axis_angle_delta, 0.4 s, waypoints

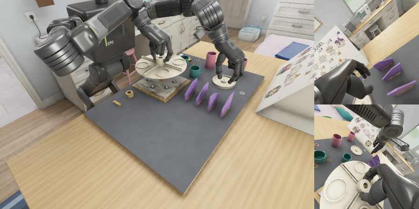R 416 -3 1028, 0 1 -100, 96 27 0, 32, tips 15 21 124, 24 68 126, 6 68 125, -10 43 56, -22 41 51. L 671 70 989, 0 0 -100, -100 0 0, 26, tips 15 -26 125, 24 -67 126, 6 -67 125, -10 -40 66, -21 -39 59. Base. Camera 839 -500 1341, -51 55 -66, 76 65 -5

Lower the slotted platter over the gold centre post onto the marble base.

right position: -0.1 0.0 -1.1; rotation: -0.82 0.03 -0.58 0.5; gripper: 1.7; thumb: 0.2 2.2 -0.5; index: -0.2 -1.1 -0.3; middle: 0.0 -1.1 -0.4; ring: 0.0 0.0 0.0; little: 0.0 0.0 0.0
left position: 0.0 0.0 0.1; rotation: 0.73 0.67 -0.16 0.3; gripper: 2.7; thumb: 0.0 0.0 0.0; middle: 0.0 -0.1 0.0; ring: 0.0 0.0 0.0; little: 0.0 -0.1 -0.1
base: 0.0 0.0 0.0
